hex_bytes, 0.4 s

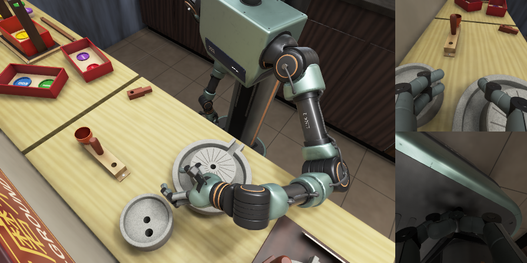R 159 1224 932, 33 95 -1, 32 -10 94, 0, tips 0 -18 139, 12 -22 98, -12 4 143. L -37 582 256, -68 57 47, 57 0 82, 50, tips 0 34 146, 12 -33 147, -12 -33 147. Base. Camera 1491, 3 81 58, 100 -4 0

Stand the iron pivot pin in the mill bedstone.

8FE8827B7800800800FFF8008008008008008008008008008008008008008008009A7800800800800800800800800800800800800
